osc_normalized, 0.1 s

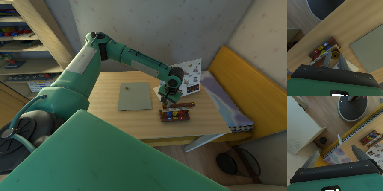R 375 -419 463, 0 0 -100, 0 100 0, 110. L 476 60 172, -1 0 -100, 27 96 0, 24. Base. Head 27 51. Camera 122 32 660, 56 29 -78, 45 -89 0

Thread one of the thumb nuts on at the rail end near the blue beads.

[0.000, 0.000, 0.000, 0.000, 0.000, 0.000, -1.00, 0.000, 0.000, -0.006, 0.001, 0.000, 0.010, 0.99, 0.000, 0.000, 0.000, 0.000, 0.000]
